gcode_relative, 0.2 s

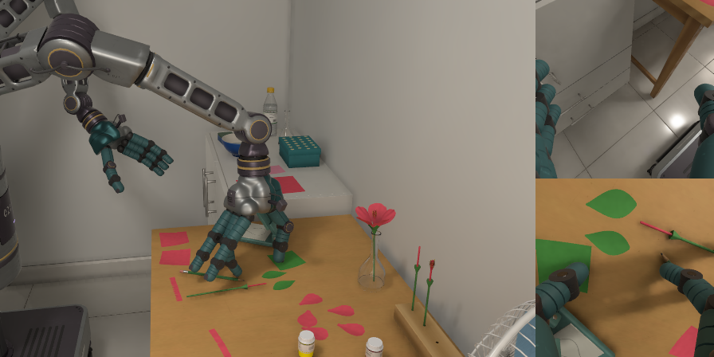R 865 -367 32, 2 -15 -99, -90 -42 5, 105, tips 0 -69 232, 37 164 206, 0 65 234, -37 164 207. L 557 223 64, 60 -49 -63, -63 -77 -1, 202, tips 0 120 232, 37 -117 234, 0 -117 234, -37 -117 234. Camera 646 -1519 732, 19 91 -37, 98 -20 2

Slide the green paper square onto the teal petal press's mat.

T1 G91 G1 X2.6 Y0.7 Z10.2 A0.6 B-0.2 C-1.0 S83.2
T1 M100 (thumb) 0.0 6.9 0.0
T1 M100 (middle) 0.0 -5.8 0.0
T2 G91 G1 X0.0 Y0.1 Z0.0
